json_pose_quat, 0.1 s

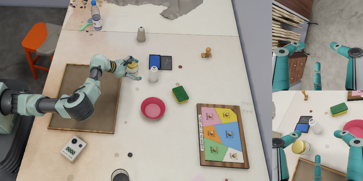R 305 -713 914, 34 -67 -66, -80 16 -57, 94, tips 0 -55 147, 48 28 147, -48 28 146. L 343 568 889, 28 74 -61, 70 -59 -40, 73, tips 0 45 146, 39 -22 146, -39 -22 146. Base. Camera -467 -787 1987, 52 4 -85, 7 -100 -1
{"right": {"position": [0.305, -0.713, 0.914], "rotation": [0.046, 0.505, -0.759, 0.409], "gripper": 0.094, "thumb": [0.000, -0.055, 0.147], "index": [0.048, 0.028, 0.147], "middle": [-0.048, 0.028, 0.146]}, "left": {"position": [0.343, 0.568, 0.889], "rotation": [0.336, -0.846, -0.302, -0.284], "gripper": 0.073, "thumb": [0.000, 0.045, 0.146], "index": [0.039, -0.022, 0.146], "middle": [-0.039, -0.022, 0.146]}, "base": [0.000, 0.000, 0.000]}

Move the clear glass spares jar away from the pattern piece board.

{"right": {"position": [0.348, -0.705, 0.913], "rotation": [0.086, 0.633, -0.696, 0.329], "gripper": 0.095, "middle": [-0.048, 0.028, 0.147]}}
